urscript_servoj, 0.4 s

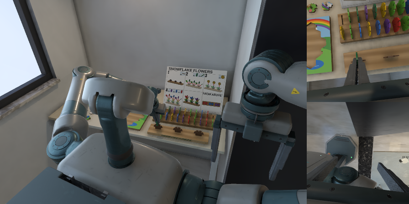R joints 6 123 58 139 -21 96 -110, 185 -277 421, 0 0 -100, 0 -100 0, 128. L joints 103 38 -113 114 -110 70 90, 641 195 91, 37 6 -93, 15 -99 0, 3. Torso joints 608. Base. Camera -216 -247 845, 74 40 -54, 44 -89 -5
servoj([0.1087, 2.1394, 1.0163, 2.4307, -0.3582, 1.6669, -1.9146]) # right
rq_move(0) # right
servoj([1.8032, 0.6620, -1.9781, 1.9908, -1.9166, 1.2274, 1.5643]) # left
rq_move(248) # left
set_torso([0.608])
set_base([0.000, 0.000, 0.0000])

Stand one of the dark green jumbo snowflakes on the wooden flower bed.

servoj([0.1058, 2.1398, 1.0150, 2.4302, -0.3610, 1.6659, -1.9158]) # right
servoj([1.7893, 0.6546, -1.9995, 1.9815, -1.9334, 1.2060, 1.5737]) # left
rq_move(254) # left
set_base([0.000, 0.000, -0.0004])
